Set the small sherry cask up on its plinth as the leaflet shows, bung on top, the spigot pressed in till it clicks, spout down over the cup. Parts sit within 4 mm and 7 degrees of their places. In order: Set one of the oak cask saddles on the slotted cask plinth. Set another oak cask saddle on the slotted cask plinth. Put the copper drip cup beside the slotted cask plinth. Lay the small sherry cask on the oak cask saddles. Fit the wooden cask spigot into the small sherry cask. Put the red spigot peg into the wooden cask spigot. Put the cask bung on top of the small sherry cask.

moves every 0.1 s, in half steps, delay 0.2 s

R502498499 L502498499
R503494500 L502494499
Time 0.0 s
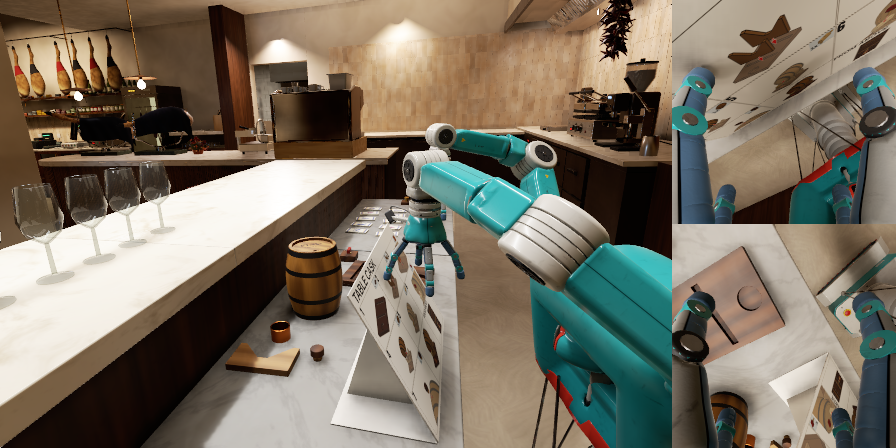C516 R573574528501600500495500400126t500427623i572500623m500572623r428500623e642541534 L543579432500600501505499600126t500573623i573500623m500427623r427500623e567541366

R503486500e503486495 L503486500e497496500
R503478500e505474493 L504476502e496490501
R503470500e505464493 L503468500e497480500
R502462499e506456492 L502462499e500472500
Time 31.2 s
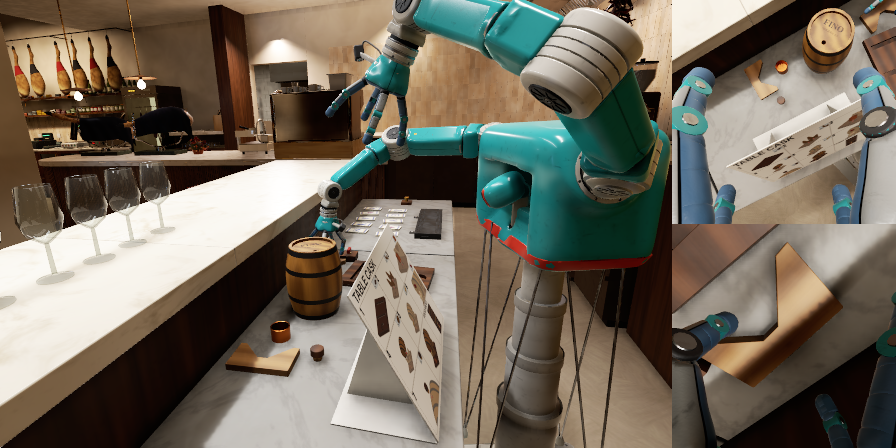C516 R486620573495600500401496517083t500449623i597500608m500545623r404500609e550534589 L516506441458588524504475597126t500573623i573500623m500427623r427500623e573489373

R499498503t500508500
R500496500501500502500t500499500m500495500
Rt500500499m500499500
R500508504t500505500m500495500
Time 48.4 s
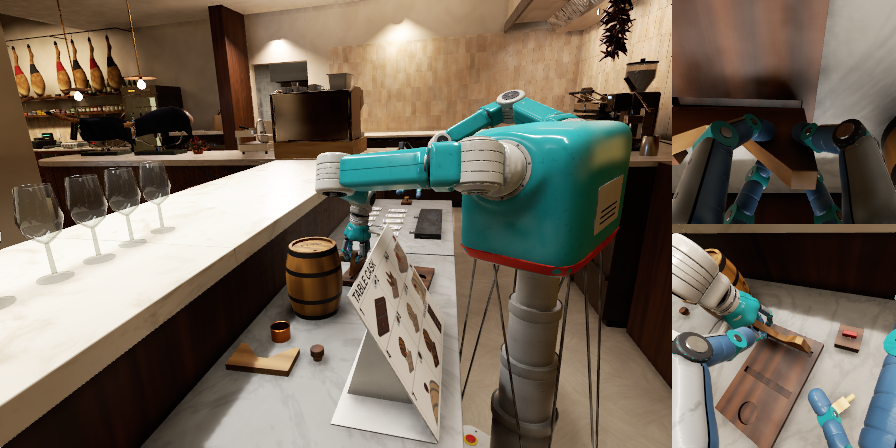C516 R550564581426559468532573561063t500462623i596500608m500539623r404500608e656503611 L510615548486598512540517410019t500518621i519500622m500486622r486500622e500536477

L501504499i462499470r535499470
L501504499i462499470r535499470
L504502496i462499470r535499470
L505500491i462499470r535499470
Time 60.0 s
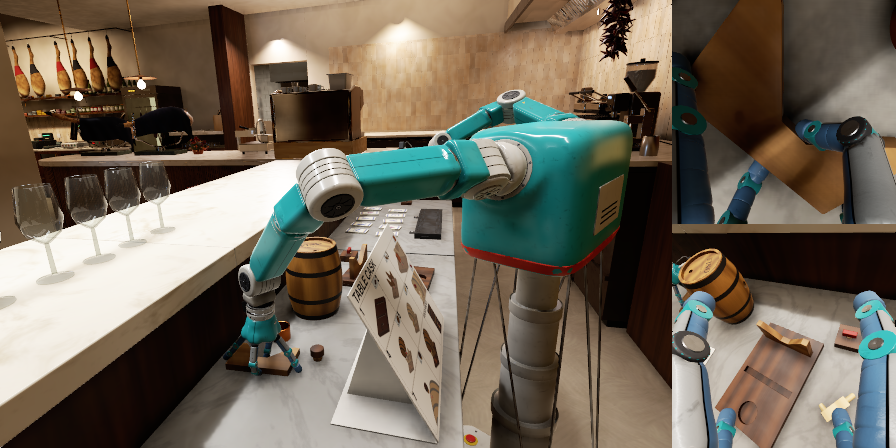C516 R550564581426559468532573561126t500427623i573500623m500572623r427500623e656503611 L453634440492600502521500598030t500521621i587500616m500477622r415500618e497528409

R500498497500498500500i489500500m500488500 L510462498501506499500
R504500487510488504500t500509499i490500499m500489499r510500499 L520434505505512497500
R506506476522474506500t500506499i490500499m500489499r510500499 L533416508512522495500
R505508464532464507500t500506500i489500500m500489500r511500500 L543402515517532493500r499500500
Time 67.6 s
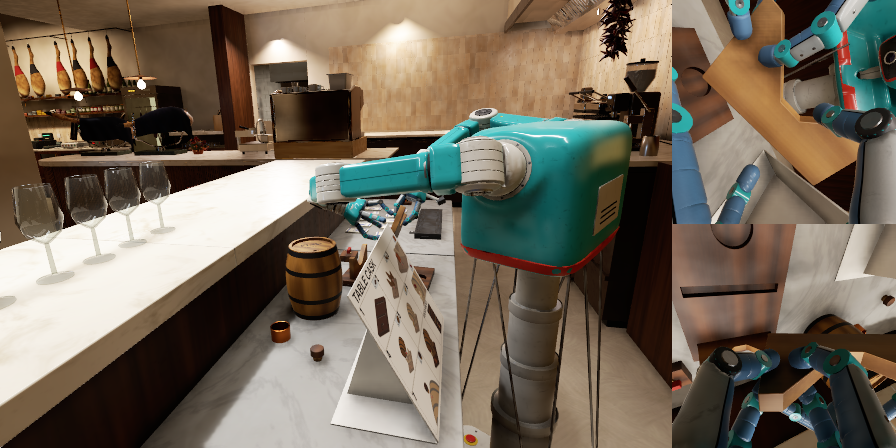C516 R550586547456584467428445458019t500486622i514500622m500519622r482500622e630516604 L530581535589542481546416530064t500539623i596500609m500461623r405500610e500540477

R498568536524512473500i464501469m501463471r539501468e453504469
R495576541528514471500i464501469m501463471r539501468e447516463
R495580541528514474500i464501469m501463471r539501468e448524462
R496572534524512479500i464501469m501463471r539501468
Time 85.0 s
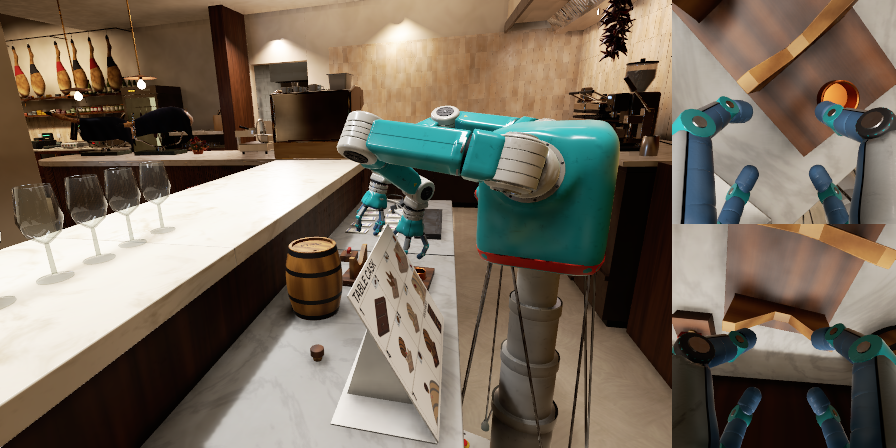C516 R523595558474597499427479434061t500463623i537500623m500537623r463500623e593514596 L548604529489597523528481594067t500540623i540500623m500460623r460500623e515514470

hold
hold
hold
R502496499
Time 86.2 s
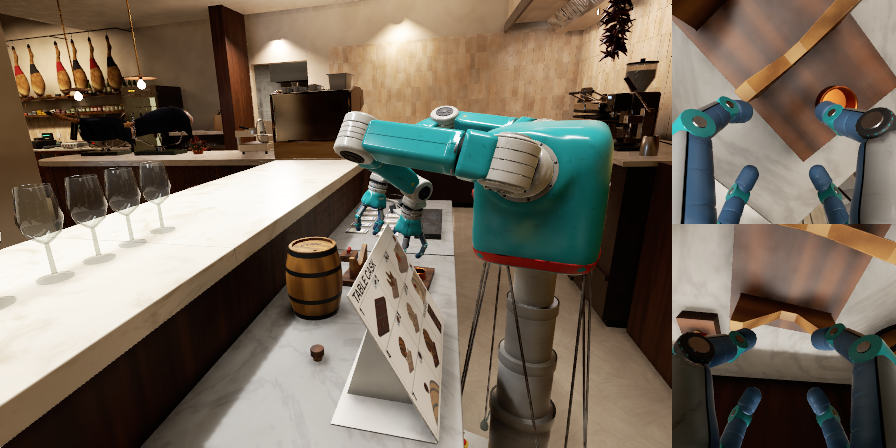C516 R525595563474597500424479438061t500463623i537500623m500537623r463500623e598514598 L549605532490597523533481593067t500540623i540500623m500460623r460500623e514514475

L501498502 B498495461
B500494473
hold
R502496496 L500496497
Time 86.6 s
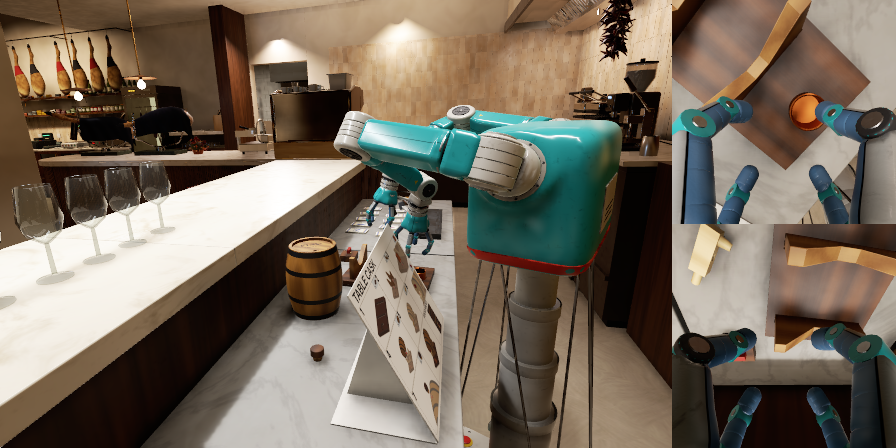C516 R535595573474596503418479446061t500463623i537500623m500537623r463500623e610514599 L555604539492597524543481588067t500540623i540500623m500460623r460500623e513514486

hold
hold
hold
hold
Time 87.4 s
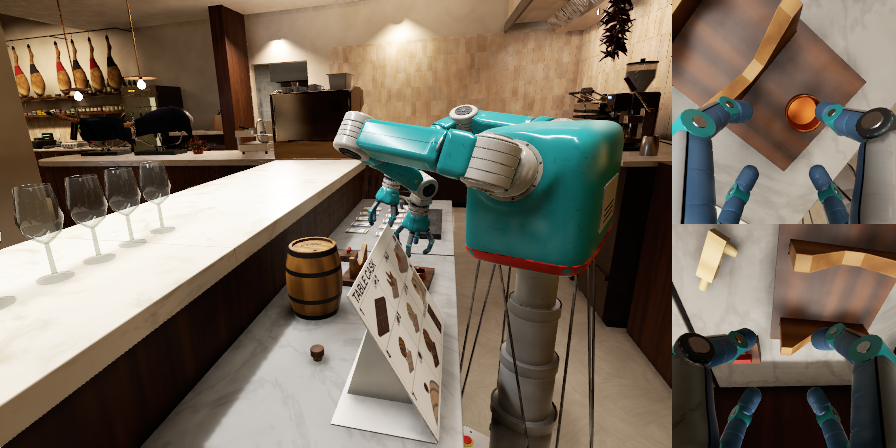C516 R535594572474596503418479447061t500463623i537500623m500537623r463500623e611514599 L556604539492597525543481588067t500540623i540500623m500460623r460500623e513514486

Lt500504501i504500501m500496501r496500501 B500500500
Lt500521501i521500501m500479501r478500501
Lt500545492i545500492m500455492r455500492
Lt500552480i555500478m500445478r445500478
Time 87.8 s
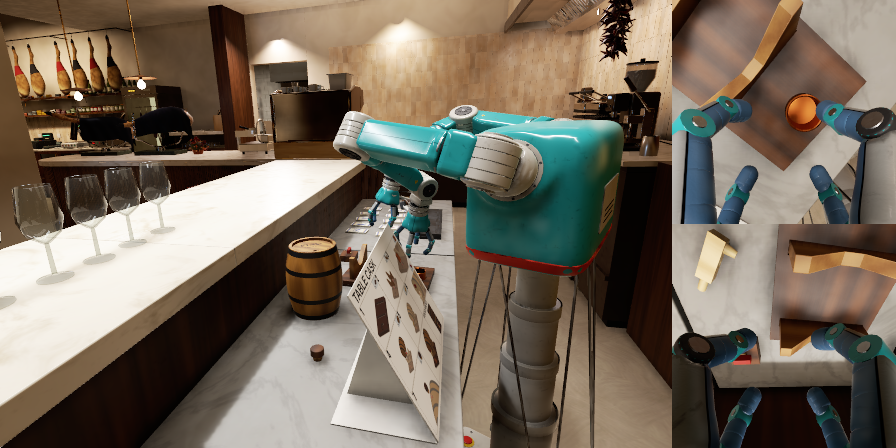C516 R536595572474596503418479447061t500463623i537500623m500537623r463500623e611514598 L556604538492597525543481588081t500547624i547500625m500453624r453500625e514514486

Lt500541476i544500474m500456474r456500474
Lt500521483
Lt500509491
hold
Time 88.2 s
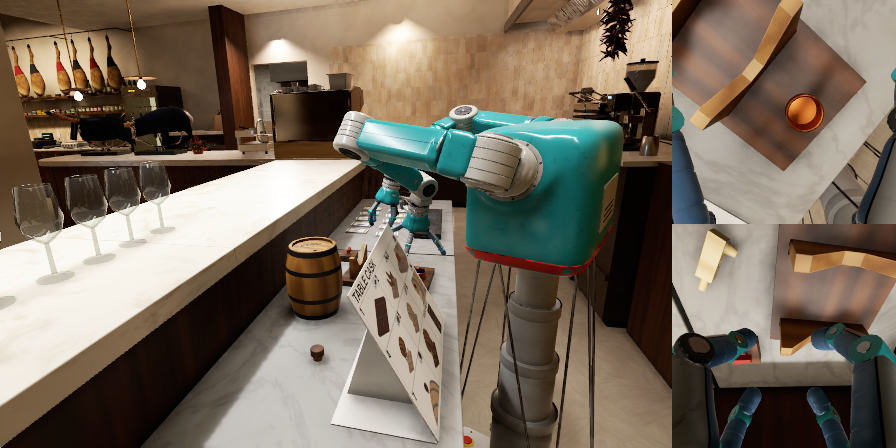C516 R535595572474596503418479447061t500463623i537500623m500537623r463500623e611514599 L556604539492597524543481588126t500602602i602500602m500398602r398500602e513514486

hold
L485474489498500504500t500495505i492500508m500505505r509500508
L466448477497502506500t500488510i488500511m500509508r512500511
L445436469495502507500t500490508i490500508m500508506r510500508
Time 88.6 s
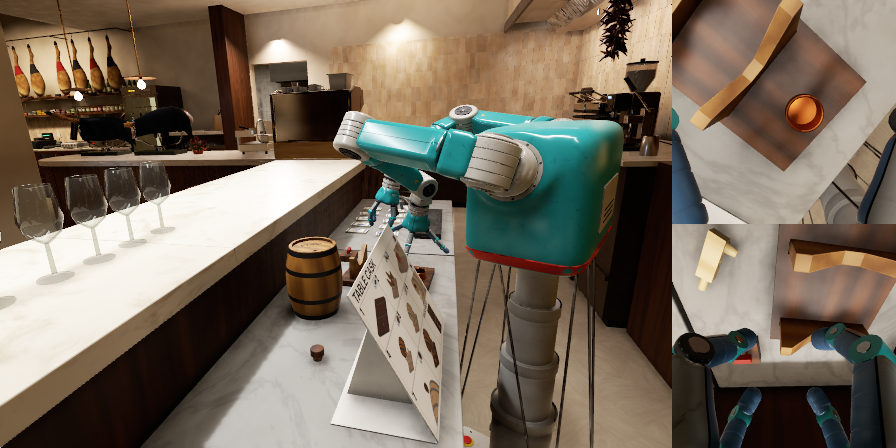C516 R535595572474596503418479447061t500463623i537500623m500537623r463500623e611514599 L554602538491597524543482588126t500603601i602500602m500399604r398500602e513513485

L426438464493502507500t500497501i497500502m500503502r503500502
L412446464488504505500i502500497m500499498r498500497
L404454461487504504500t500502496i508500493m500493493r492500493
L398462458487504501500t500504496i512500489m500489489r488500489e478474423
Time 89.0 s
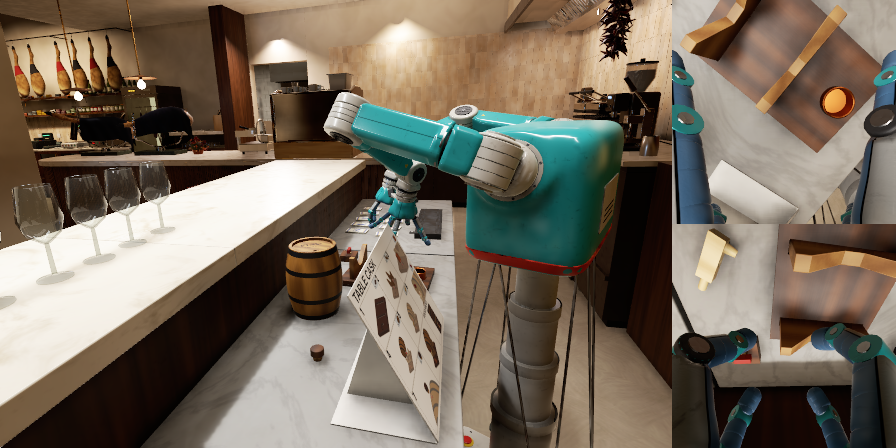C516 R535595572474596503418479447061t500463623i537500623m500537623r463500623e611514599 L539590531488597519546489588126t500592611i590500614m500410614r410500614e507502472

L399468455489504500500t500494504i494500503m500505503r506500503
L400474453489504497500t500496503i502500498m500495495r498500497
L399480449487504495500t500499500i493500504m500500499r507500504
L396484449486506494500t500499501i500500499m500496496r501500500
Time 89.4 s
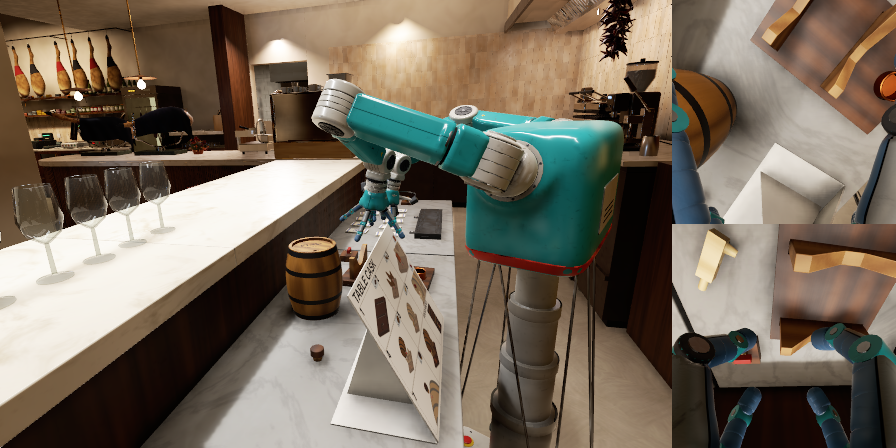C516 R535595572474596503418479447061t500463623i537500623m500537623r463500623e611514599 L517583522489599511548495587126t500590612i592500612m500410614r409500612e502498454

L397486453488508492500t500499501m500498497r504500502
L398492458490508493500i498500501m500497496
L401494461493508493500m500495495e493514471
L415498467495506491500t500489506i485500508m500499499r515500507
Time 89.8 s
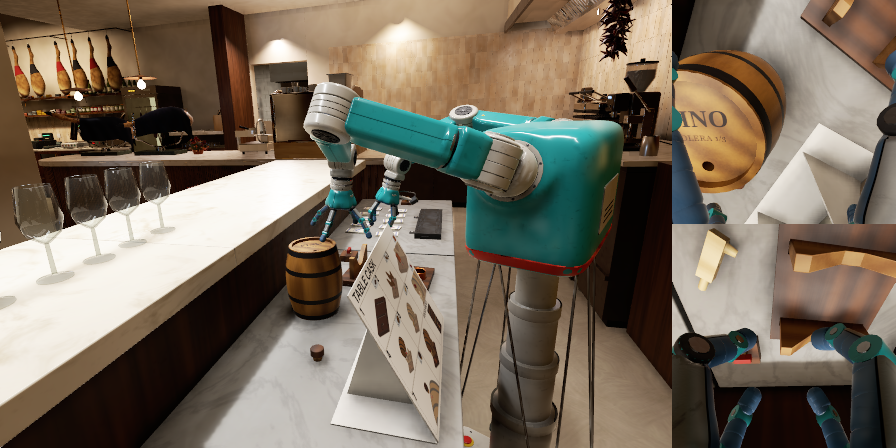C516 R535595572474596503418479447061t500463623i537500623m500537623r463500623e611514599 L495581511495600503553500585126t500589613i591500611m500410614r411500613e499502442

L434498476495504494500t500500499i499500501m500488489r499500500
L464498487497504497500t500502498m500497496r497500498
Lm500499498
Lt500502499i502500498m500503501
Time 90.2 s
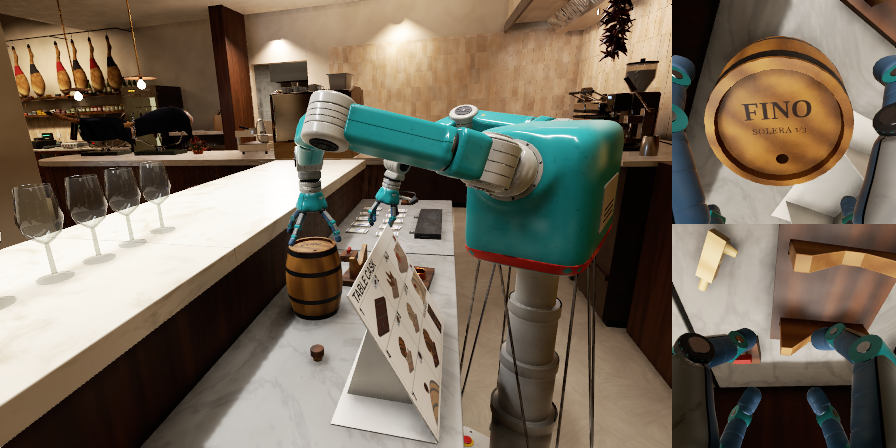C516 R535595572474596503418479447061t500463623i537500623m500537623r463500623e611513599 L480581506501600500556500583126t500586614i587500615m500405610r414500615e498504440

Lm500500498
hold
Lm500501498
L501504499t500492506i492500506m500508505r508500506
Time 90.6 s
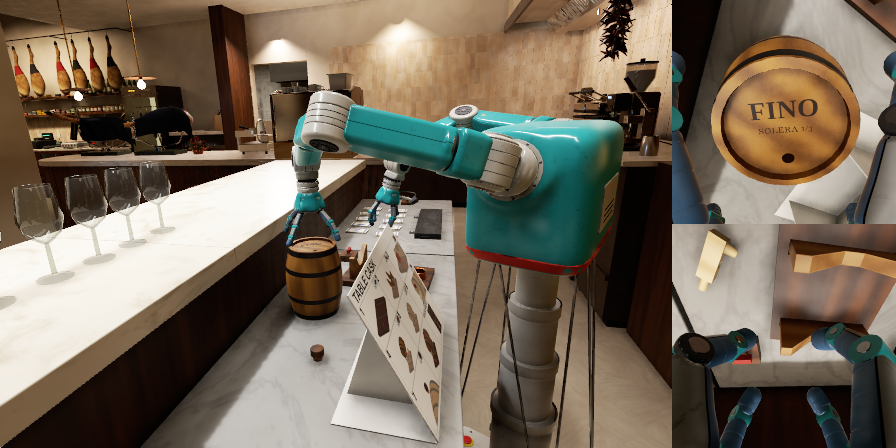C516 R535595572474596503418479447061t500463623i537500623m500537623r463500623e611513599 L480581506500600500556500583126t500588613i588500613m500409612r412500613e498504440

L503516500t500489508i488500508m500512508r512500508
L503526500t500489507i488500508m500512508r511500508
L503532500t500489506i488500506m500512508r511500507
L504530499t500491503i488500503m500512505r511500504
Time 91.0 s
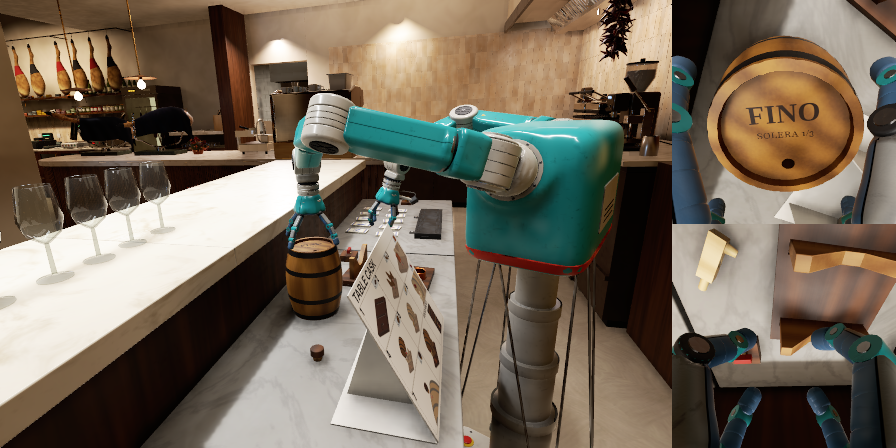C516 R535595572474596503418479447061t500463623i537500623m500537623r463500623e611513599 L480584506500600500556500583126t500579620i579500620m500419618r421500619e498506441

L501524499t500493502i489500502m500513503r513500502
L501514499t500495501i496500501m500510501r499500500
Lt500494502i479500505m500518506r519500506
Lt500480505i457500504m500540507r542500507
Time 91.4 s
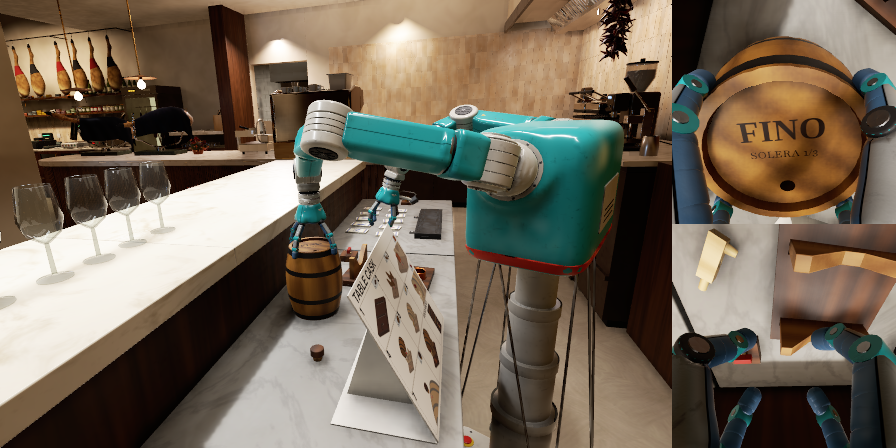C516 R536594572474596503418479447061t500463623i537500623m500537623r463500623e611513599 L480589507500600500556500583126t500572622i572500622m500427621r426500621e497509442

Lt500467504i441500497m500558502r561500501
Lt500467504
Lr559500500
hold
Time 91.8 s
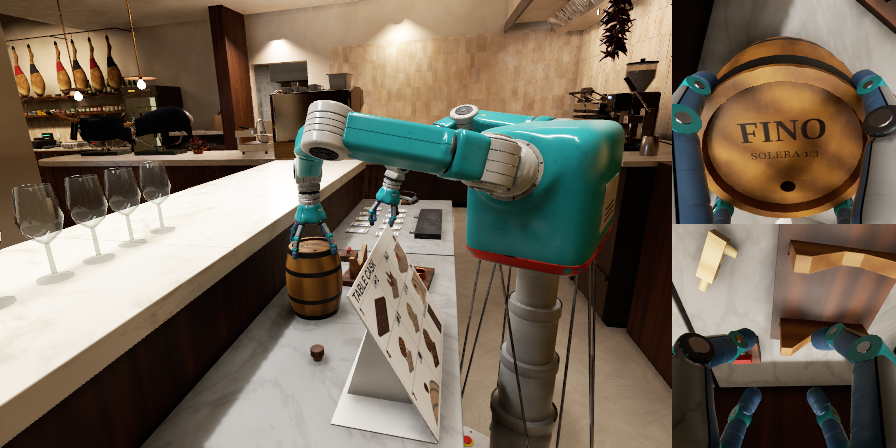C516 R536594572474596503418479447061t500463623i537500623m500537623r463500623e611513599 L480589507500600500556500583126t500570623i570500623m500428622r427500623e497508442

hold
hold
hold
hold
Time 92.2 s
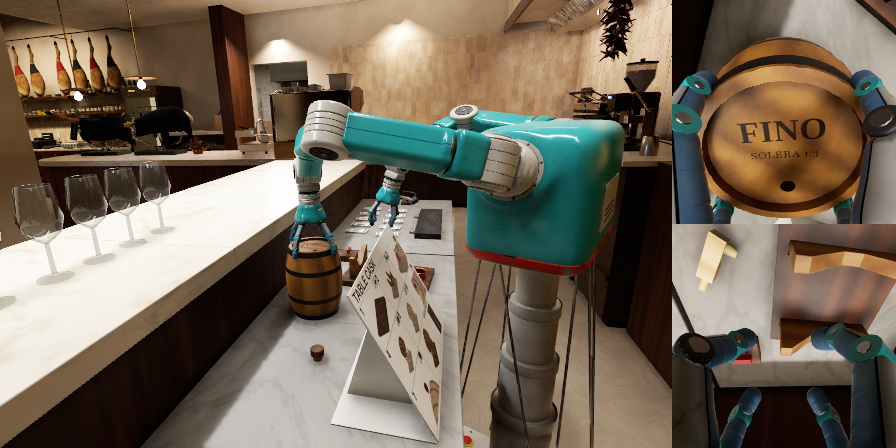C516 R536595572474596503418479447061t500463623i537500623m500537623r463500623e611514599 L480589507500600500556500583126t500570623i569500623m500428622r427500623e497508442

hold
L504502496500496500500
L509496495500488500500
L520494489499472499500
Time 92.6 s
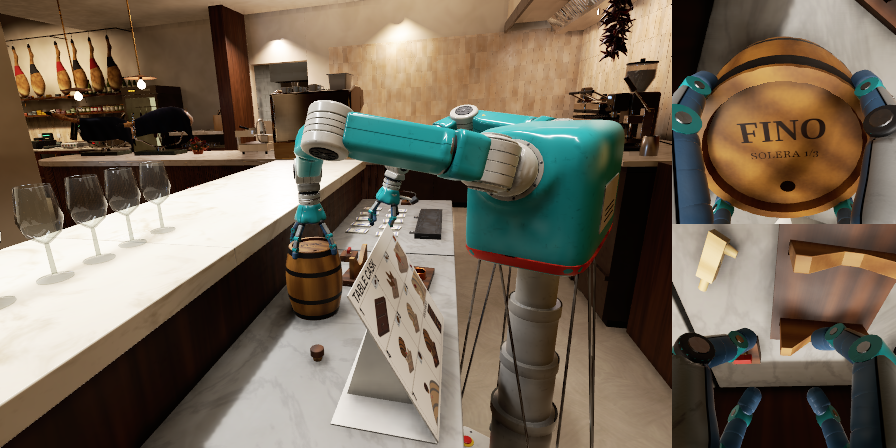C516 R536595572474596503418479447061t500463623i537500623m500537623r463500623e611514599 L480589506499600500555500584126t500570623i570500623m500428623r428500623e497508442

L530490486500454500500
L540490482500440500500e506476486
L545490481500432500500
L545490481500428500500
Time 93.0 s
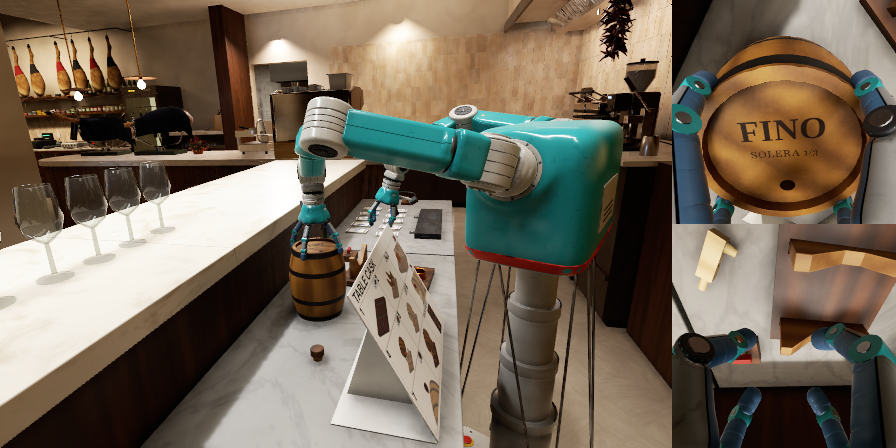C516 R535595572474596503418479447061t500463623i537500623m500537623r463500623e611514599 L485589503500600500527500596126t500570623i570500623m500428623r428500623e498505439

L540492482500432500500
L535494484500442500500
L529498487500454500500
L520504492500472500500i441501497m499556501r558501500
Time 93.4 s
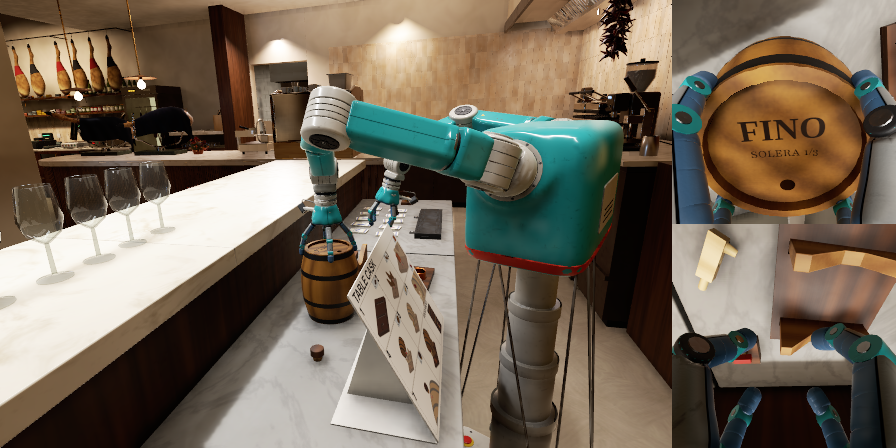C516 R535595572474596503418479447061t500463623i537500623m500537623r463500623e611513599 L493589499500600500478500597126t500570623i570500623m500428623r428500623e499502436

L511508498500488500500i441501497m499556501r558501500
L507510499i441501497m499557501r558501500
Li441501496m499557500r558501499
Li441501496m499557500r558501500
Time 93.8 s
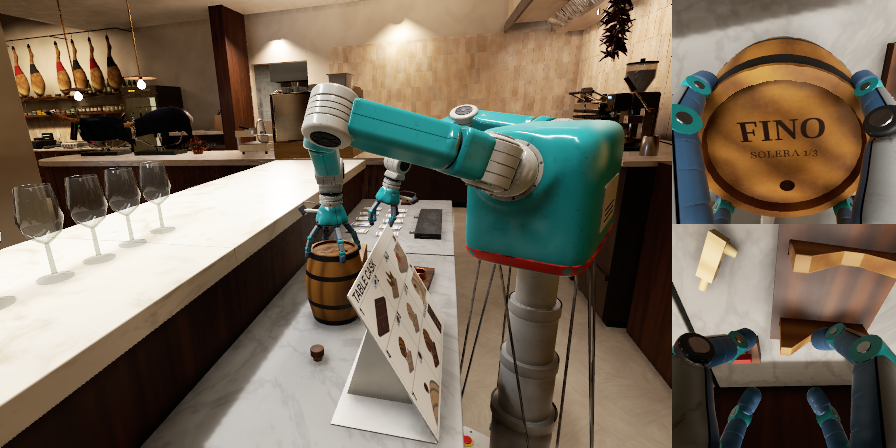C516 R536594572474596503418479447061t500463623i537500623m500537623r463500623e611513599 L495589498500600500465500594126t500570623i570500623m500428623r428500623e499502435

Li441501496m499557500r558501500
Rt500488500i511500500m500491500r509500500 Li441501496m499557500r558501500
Rt500484501i516500500m500490501r511500501 Li441501496m499557500r558501499
Rt500487500m500490500r511500500 Li441501496m498557500r558501499
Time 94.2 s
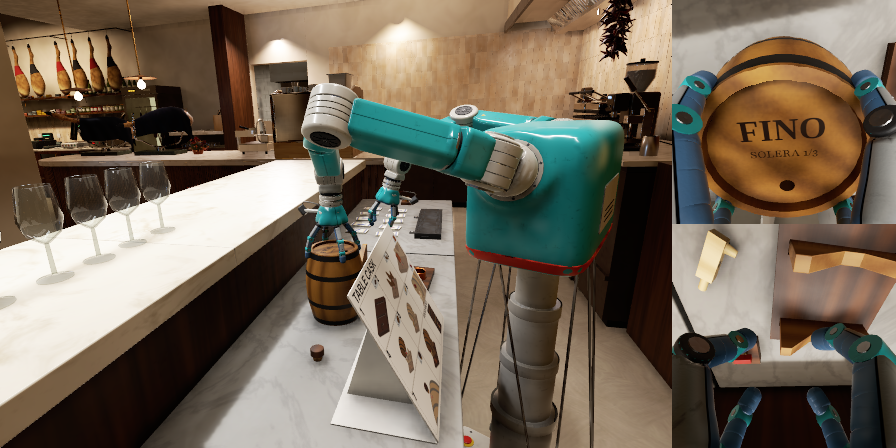C516 R536595572474596503418479447062t500460623i539500623m500535623r465500623e611514599 L495589498500600500465500594126t500570623i570500623m500428623r428500623e499502435

Rm500492500r508500500 Li441501496m498557500r558501500
Li441501496m498557500r558501500
Li441501496m498557500r558501500
Li441501496m498557500r558502500
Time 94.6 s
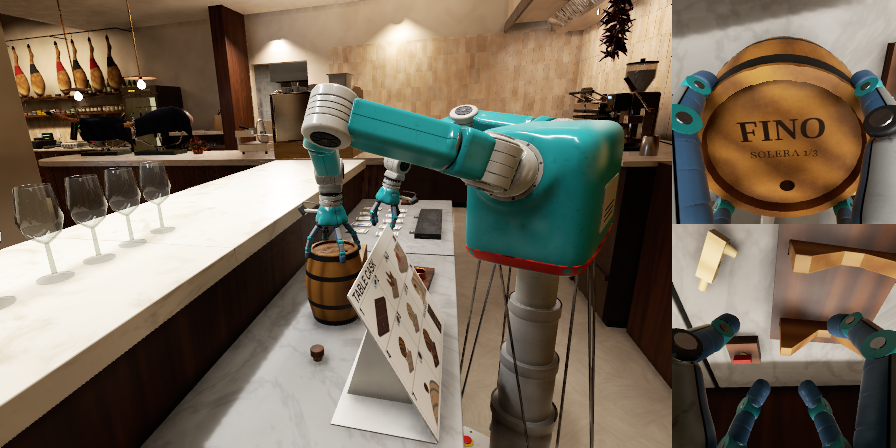C516 R535595572474596503418479447064t500447623i552500623m500525623r476500624e611514599 L495589498500600500465500594126t500570623i570500623m500428623r428500623e499502435

Li441501496m498557500r558502500
Li441502496m498557500r558502500
Li441502496m498557500r558502500
Li440502496m498557500r558502500
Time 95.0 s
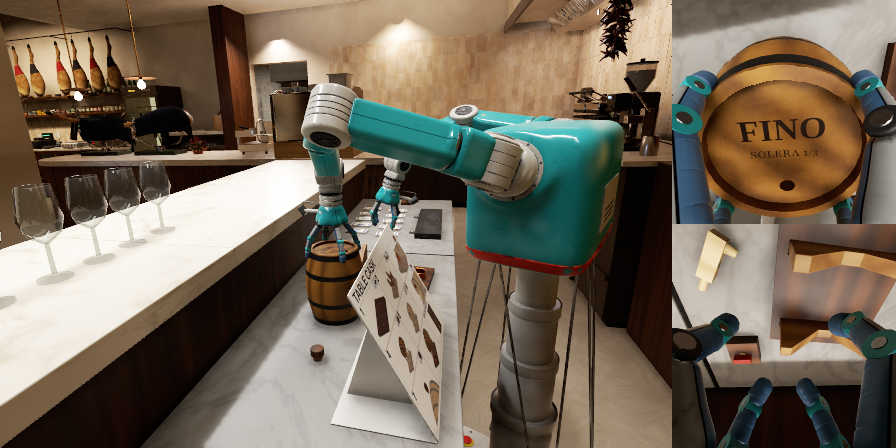C516 R535595572474596503418479447063t500447623i552500623m500524623r477500624e611514599 L495589498500600500465500594126t500570623i570500623m500428623r428500623e499502435

Li440502496m498557501r558502500
Li440502496m498557501r558502500
Lt500476504i454501501m499543504r544501504
L506508500t500492502i485500504m500514504r515500504
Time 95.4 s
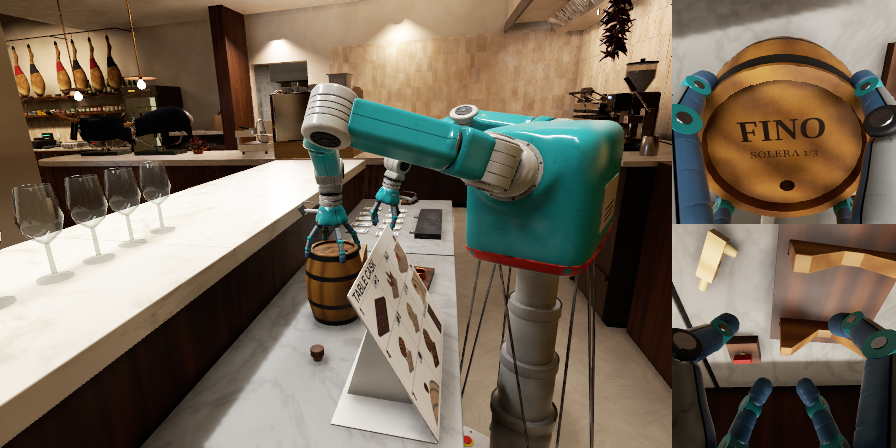C516 R535594572474596503418479447063t500447623i552500623m500524623r477500624e611514599 L495589498500600500465500594126t500570623i570500623m500428623r428500623e499502435

L504506502t500501500i501500500m500499500r499500500
L504504502t500502500i502500500m500498499r498500499
L503498500t500503500i502500500m500498499r497500499
L501490499t500504499i502500500m500497499r496500498
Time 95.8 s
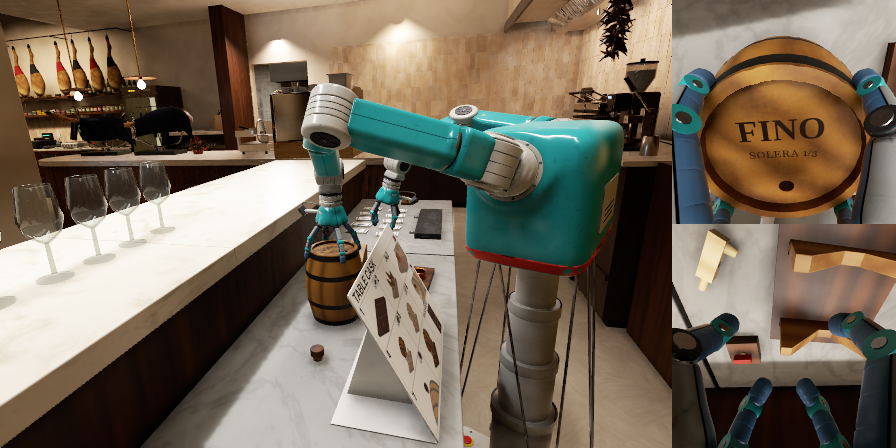C516 R535595572474596503418479447063t500447623i552500623m500524623r477500624e611514599 L495589499500600500465500594126t500573623i574500622m500425622r426500622e499502435

L499480499t500511494i510500494m500489493r489500493
L499468499t500514490i515500490m500487491r486500490e507480496
L499458499i512500492m500490493r490500493
L501456499r494500496
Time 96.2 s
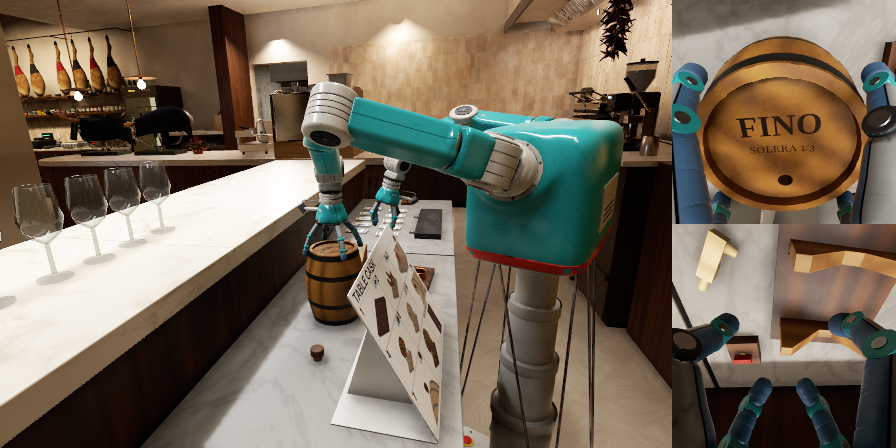C516 R535595572474596503418479447063t500447623i552500623m500524623r477500624e611514599 L495586499500600500465500594126t500583617i582500617m500416617r417500617e500500434

L501462499
L501476499
hold
L501496499
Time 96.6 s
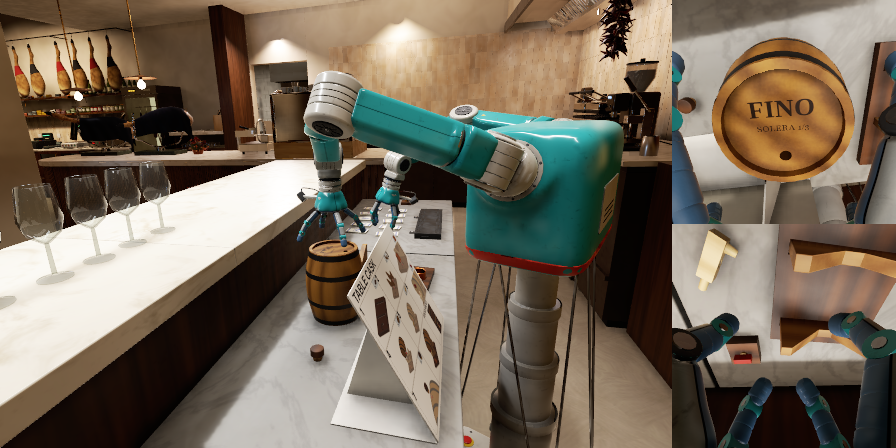C516 R535594572474596503418479447063t500447623i552500623m500524623r477500624e611514599 L495579499500600500465500594126t500589612i589500613m500411613r411500613e501497433

hold
Lt500500501i494500505m500506505r506500505
Lt500488508i485500508m500515508r515500508
Li483500509m500517509r517500509
Lt500480511i482500508m500518508r518500508
Lt500472511i483500506m500517506r518500506
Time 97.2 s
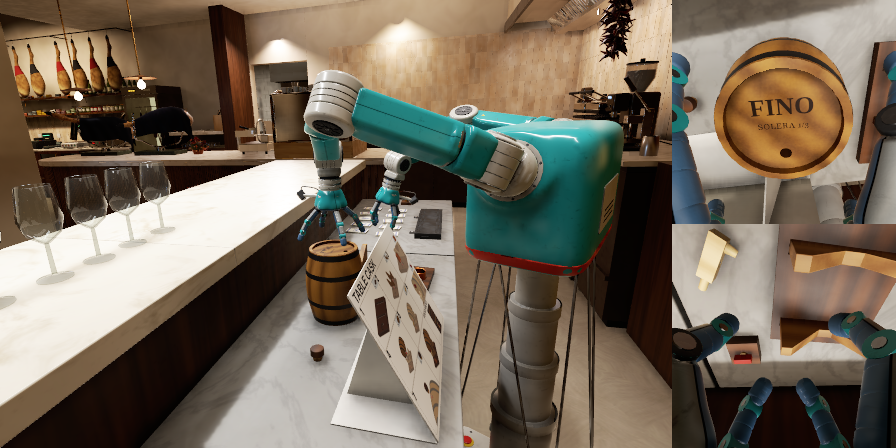C516 R535595572474596503418479447063t500447623i552500623m500524623r477500624e611514599 L495578498500600500465500594126t500583617i580500619m500420619r420500619e501497433

Lt500471509i487500503m500513503r518500505
Lt500479504i491500501m500509501r519500503
Lt500487501i493500500m500506500r519500502
Lt500490500i493500500m500506500r519500501
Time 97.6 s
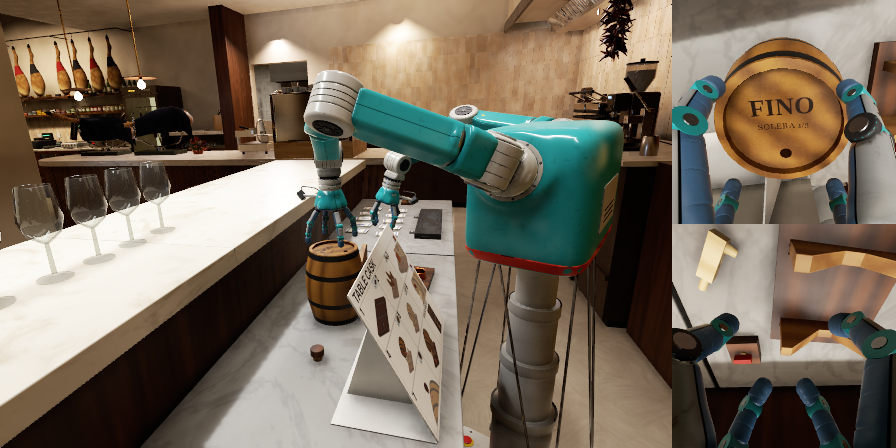C516 R535595572474596503418479447063t500447623i552500623m500524623r477500624e611514599 L495578498500600500465500594100t500552630i561500625m500439625r441500626e501497433

Lt500490499i493500499m500506499r519500499
Lt500490498i493500499m500506499r518500498
Lt500490497i494500499m500506499r514500497
Lt500489496i495500499m500506499r510500497
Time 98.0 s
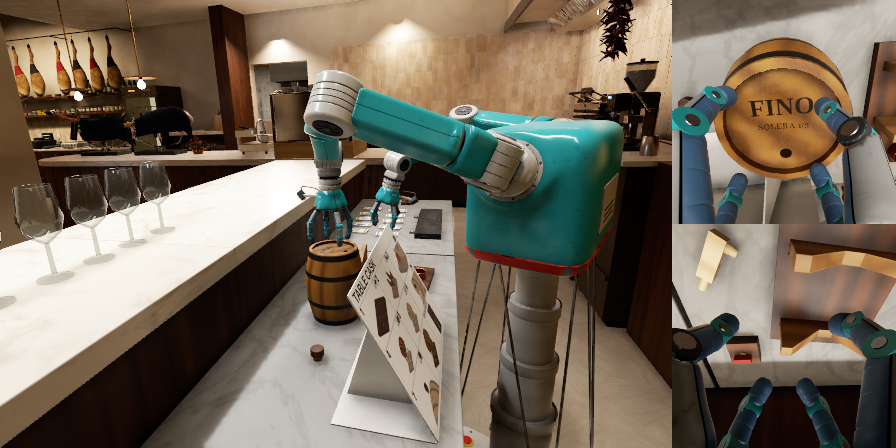C516 R535595572474596503418479447063t500447623i552500623m500524623r477500624e611514599 L495578498500600500465500594078t500538629i553500625m500446625r464500627e501497433

R500494497499502501500 L500492497500498500500t500490495
R496476484491514502500 L495472494502488490500
R491456470483530502500 L488446490505476476500
R485444457476542503500 L479428484504464466500
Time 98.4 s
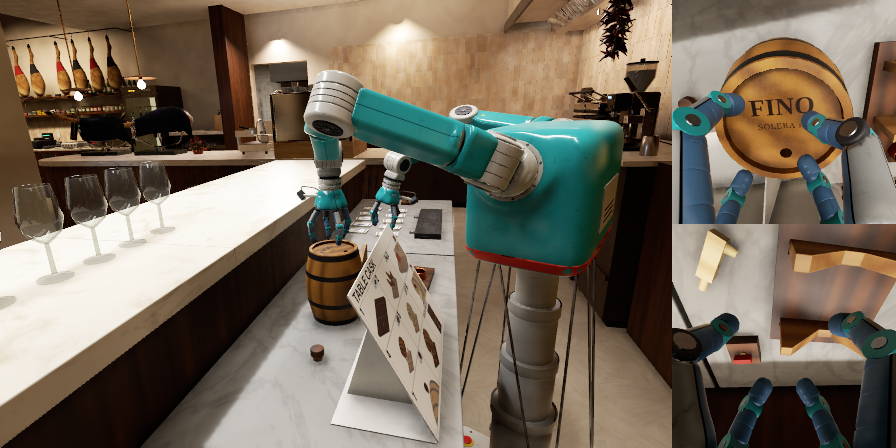C516 R535594572473596502417478449063t500447623i552500623m500524623r477500624e611513599 L495578498501600500464501593059t500525624i547500623m500453624r476500624e501496431

R484444450470550503500 L472422482504458461500
R482454448469552502500 L468422483504454461500
R481466447467552500500e488488484 L465428480506450462500
R481480447466554499500 L461440473504448463500
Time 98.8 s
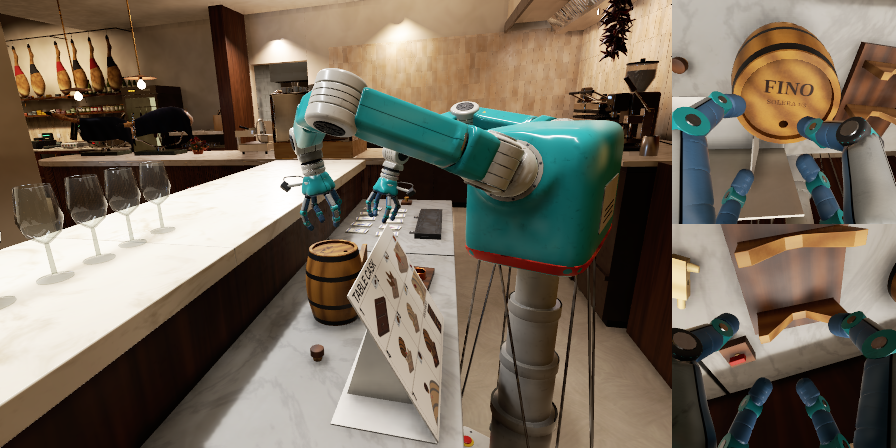C516 R532583563471595493406470483063t500447623i552500623m500524623r477500624e610510597 L490562496526596507441509580057t500523623i547500623m500453624r476500624e502496425

R481490447466554496500 L459458467501448466500
R481500447465552494500 L456480459498448469500
R482508448465552494500 L460504450497446470500
R481516450465552492500 L461526443493446469500e501520472
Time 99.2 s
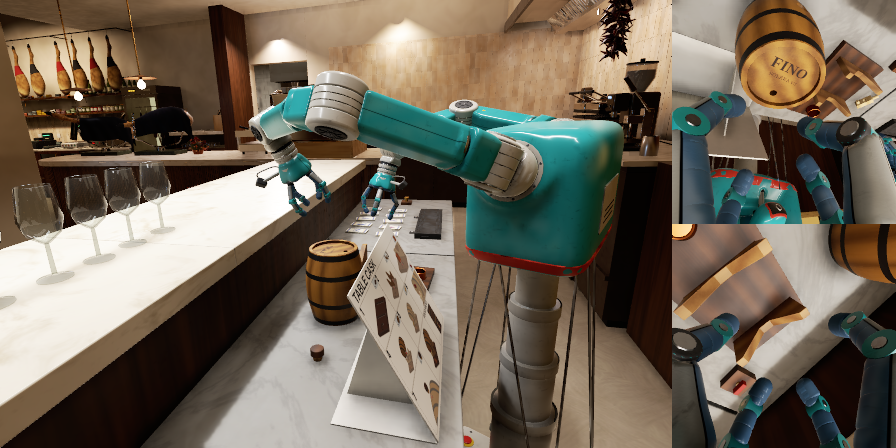C516 R528580551469593481408474528063t500447623i552500623m500524623r477500624e607510593 L482551490544586524420527553057t500523623i547500623m500453624r476500624e502499420

R481524447464550490500 L464540443490448468500e498522480
R481532447462550489500 L471548454489448467500
R482540448464550487500 L477554464490450466500
R482554448464548484500e477544475 L490560466492452464500
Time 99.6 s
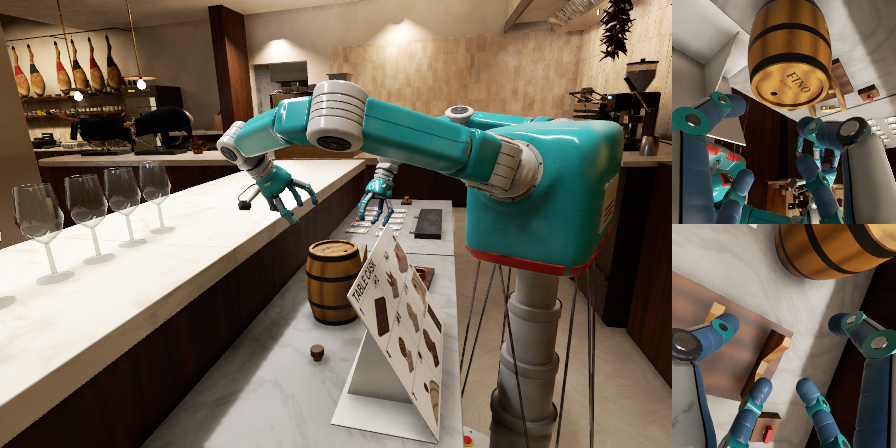C516 R523584539466589469425494566063t500447623i552500623m500524623r477500624e602516590 L473557479552576539415549517057t500523623i547500623m500453624r476500624e502504415

R482564448462548483500e474552469 L501568466492452461500
R482574451465546483500 L513578461490452460500
R485582454468542483500 L523590457490454457500
R489572461472532485500 L527594456490458457500
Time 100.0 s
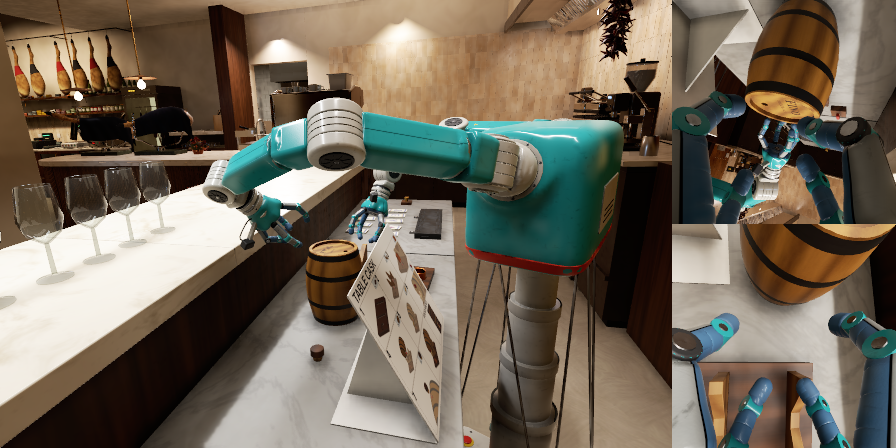C516 R519597528464583458454523586063t500447623i552500623m500524623r477500624e597528584 L472572472555564554432572484057t500523623i547500623m500453624r476500624e501512410

R493558471479524489500 L530594459488460457500
R496532484489514494500 L528590469485462454500
R500510494 L524584478483464453500
L516574496481466453500e486554529
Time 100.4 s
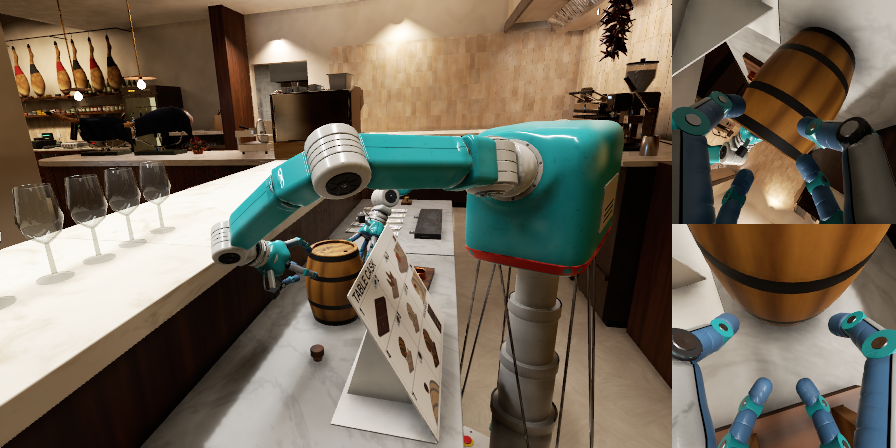C516 R517611520462579452478543587063t500447623i552500623m500524623r477500624e595540578 L477592464555551566468586460057t500523623i547500623m500453624r476500624e501523407

L509564516476470451500e487552542
L503552538475474452500
L495542551475478455500
L492530553477482461500
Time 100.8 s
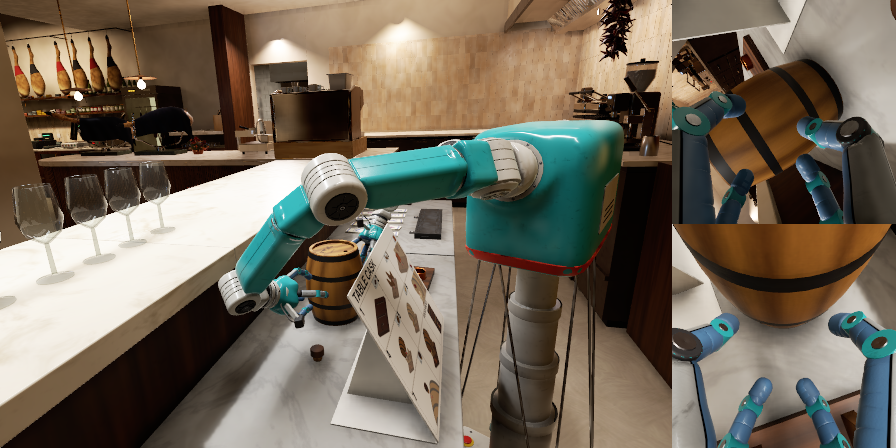C516 R516612520462579451479544587063t500447623i552500623m500524623r477500624e595540578 L479608465555542572512582444057t500523623i547500623m500453624r476500624e498535415

L492522548483488470500
L495510530491494484500
hold
hold
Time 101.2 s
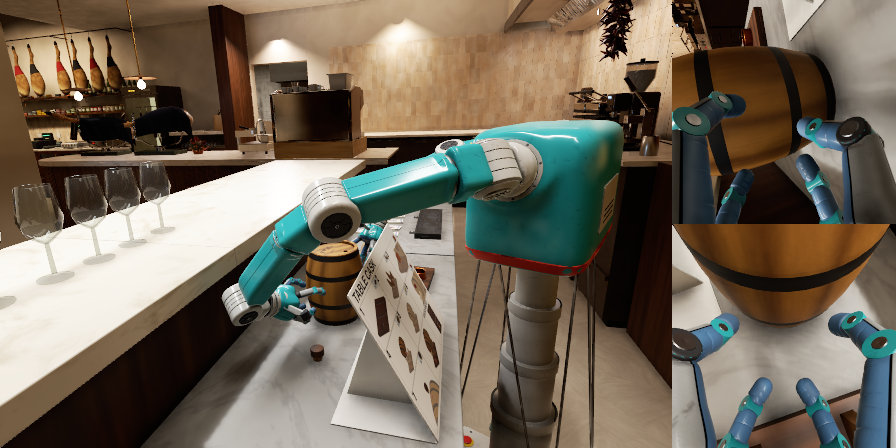C516 R516612520462579451479543587063t500447623i552500623m500524623r477500624e595540578 L478614476557537573538566436057t500523623i547500623m500453624r476500624e497544425

L503496497500500500500
L501498499
hold
hold
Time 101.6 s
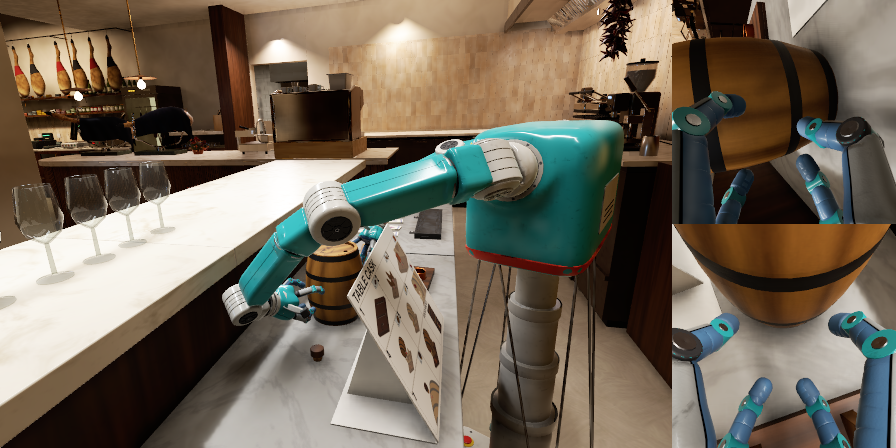C516 R516612520462579452478543587063t500447623i552500623m500524623r477500624e595540578 L478614476557537573539566436057t500523623i547500623m500453624r476500624e498544425

hold
hold
Le505508485
hold
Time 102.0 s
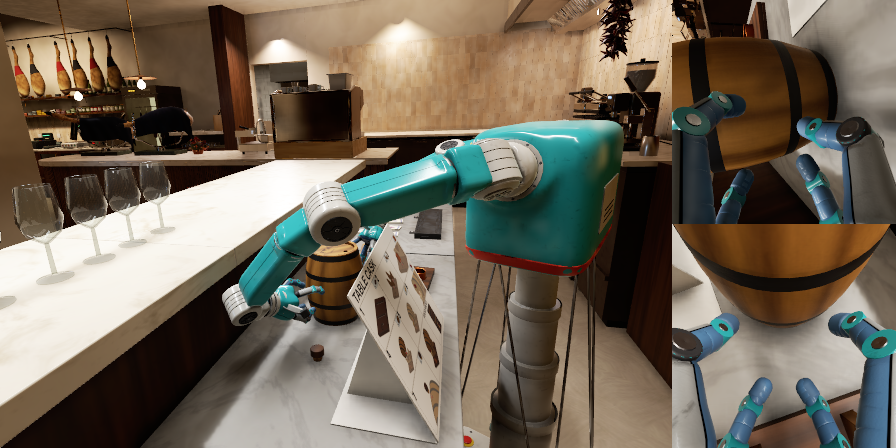C516 R516612520462579451478543587063t500447623i552500623m500524623r477500624e595540578 L477615476557537573539566436057t500523623i547500623m500453624r476500624e498544425

Le506512480
hold
hold
hold
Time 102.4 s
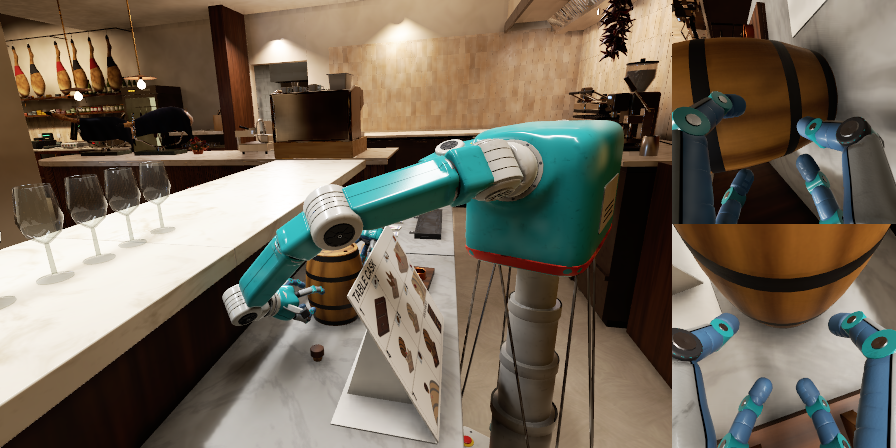C516 R516612520462579451478543587063t500447623i552500623m500524623r477500624e595540578 L477615476557537573539566436057t500523623i547500623m500453624r476500624e499547421

hold
hold
R501498499e507522505
R503500500e514540509
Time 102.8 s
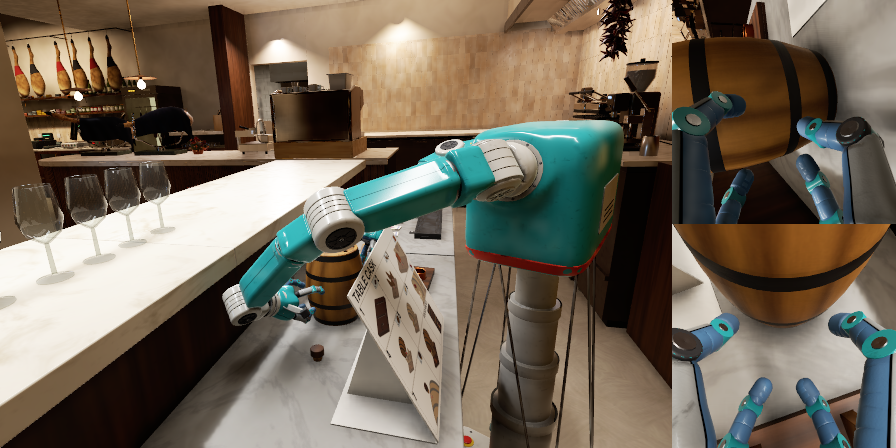C516 R516612520462579451478543587063t500447623i552500623m500524623r477500624e595540578 L477615476557537573539566436057t500523623i547500623m500453624r476500624e499547421

R504502502e514548506
R504500499e517550503
Re514550498
R503500497e514548495
